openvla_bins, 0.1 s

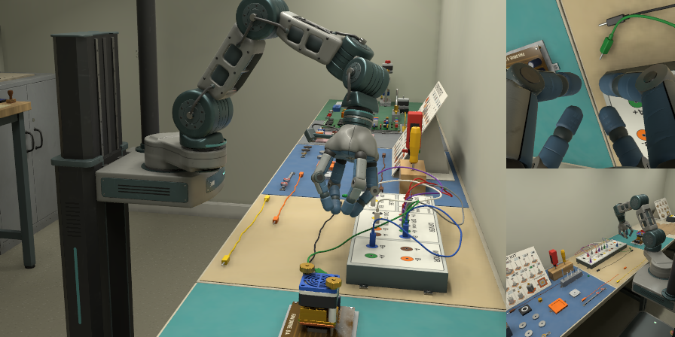R 173 73 1260, -20 97 -11, 94 22 26, 33, tips 0 -26 157, 25 0 158, 0 26 158, -25 0 158. Base. Camera 525, 1 -97 -24

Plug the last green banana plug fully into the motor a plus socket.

128 128 129 126 142 124 52 128 128 128 128 128 128 128 128 128 128 128 128 128 128 128
